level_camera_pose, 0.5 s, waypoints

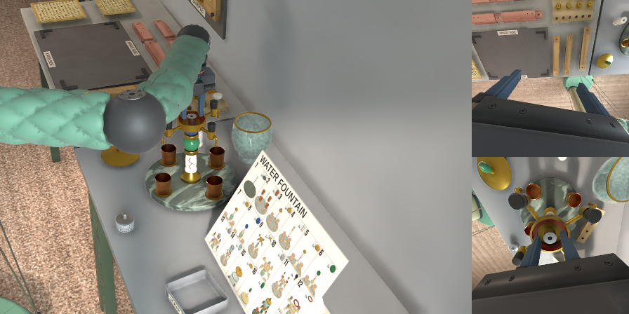R -69 943 1507, 0 100 0, 93 0 38, 37. L -346 708 2036, 0 100 0, 11 0 -99, 110. Base. Camera 1185, 3 58 81, 100 -5 0
R483736627500600500593500538037 L414677759500600500511500401110 B500500500

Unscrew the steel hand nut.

R483739627500600500593500538037 L413677759
